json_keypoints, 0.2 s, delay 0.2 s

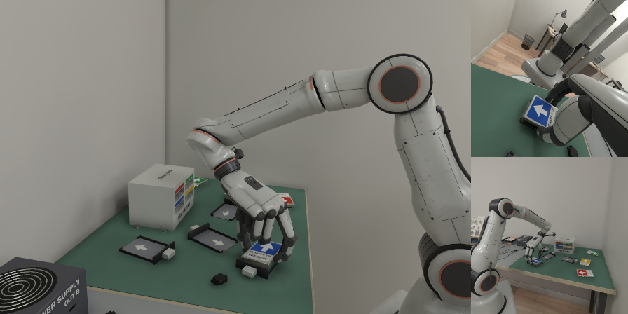R 395 180 837, -10 -2 -99, -94 -32 10, 65, tips 21 23 177, 34 109 178, 9 110 178, -14 61 79, -31 59 72. Base. Camera -85 690 1251, 73 -62 -27, -63 -77 6
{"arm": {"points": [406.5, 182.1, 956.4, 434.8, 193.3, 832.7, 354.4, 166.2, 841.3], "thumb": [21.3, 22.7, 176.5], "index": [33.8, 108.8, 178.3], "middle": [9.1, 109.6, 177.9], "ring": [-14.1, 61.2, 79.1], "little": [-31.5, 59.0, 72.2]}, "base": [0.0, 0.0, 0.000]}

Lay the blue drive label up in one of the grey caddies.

{"arm": {"points": [406.4, 187.5, 950.1, 428.3, 196.7, 827.3, 361.9, 174.2, 834.0], "thumb": [22.1, 34.5, 175.0], "index": [33.4, 104.5, 177.5], "middle": [8.9, 103.1, 176.4], "ring": [-14.5, 60.8, 79.5], "little": [-30.7, 59.0, 72.6]}, "base": [-0.1, -0.1, 0.000]}
